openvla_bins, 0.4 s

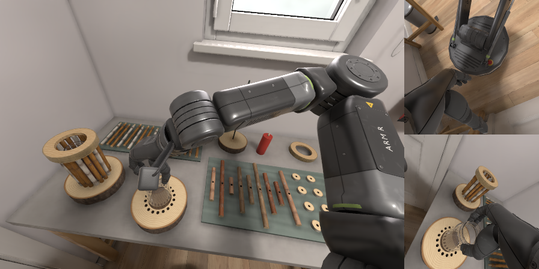R -125 103 363, -7 75 66, -93 -29 23, 48, tips 15 14 124, 24 76 126, 7 77 125, -10 42 56, -22 42 51. L -341 504 348, -54 66 52, -84 -42 -33, 96, tips 15 12 123, 21 -106 124, 4 -106 125, -13 -107 122, -28 -104 102. Base. Head -24 32. Camera 1270, 7 -76 -65

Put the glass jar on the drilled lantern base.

128 128 128 128 128 128 132 127 113 130 129 136 129 128 137 130 128 127 128 128 128 128 128 128 128 128 128 128 255 128 128 128 128 128 128 128 128 128 128 128 128 128 128 128 128 128 128 128 128
